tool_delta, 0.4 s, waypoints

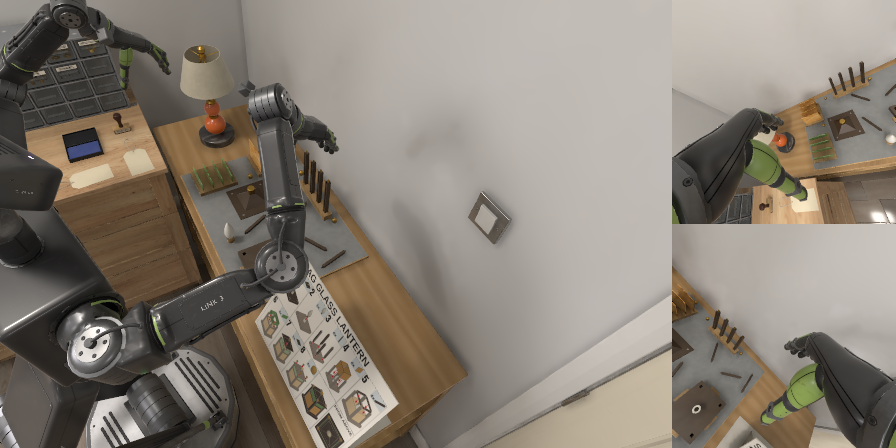R -20 656 716, 0 100 0, 71 0 70, 96, tips 15 -12 123, 21 106 124, 4 106 125, -13 107 122, -28 104 102. L -442 631 948, 0 100 0, -71 0 -71, 96, tips 15 12 123, 21 -106 124, 4 -106 125, -13 -107 122, -28 -104 102. Base. Camera 1130, 6 78 62, 100 -8 0

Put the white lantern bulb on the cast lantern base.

R496498499500500500500 L505502498500500500500 B506511489
